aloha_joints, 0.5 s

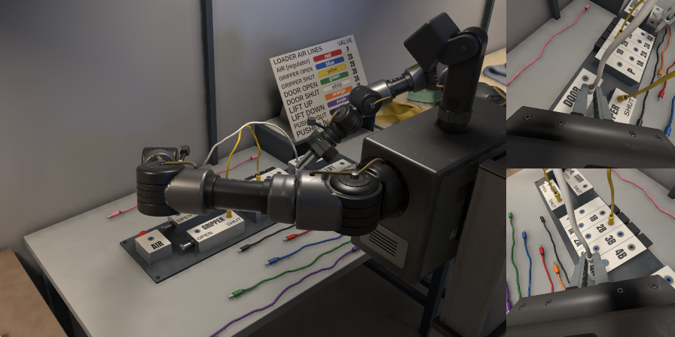R joints 90 37 -112 105 -24 -1 -96, 563 -84 119, 24 66 -71, 94 -34 0, 12. L joints 88 44 -107 80 -32 24 -114, 649 231 118, 24 -66 -71, -94 -35 0, 12. Torso joints 731. Base. Camera -459 921 1002, 66 -53 -53, -62 -78 0
[1.534, 0.773, -1.863, 1.405, -0.551, 0.416, -1.981, 0.11, 1.579, 0.643, -1.955, 1.830, -0.419, -0.024, -1.675, 0.11, 0.731, 0.000, 0.000, 0.000]

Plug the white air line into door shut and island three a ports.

[1.495, 0.678, -1.854, 1.313, -0.523, 0.407, -1.975, 0.00, 1.553, 0.548, -1.968, 1.724, -0.389, -0.011, -1.669, 0.00, 0.728, 0.000, 0.000, 0.000]
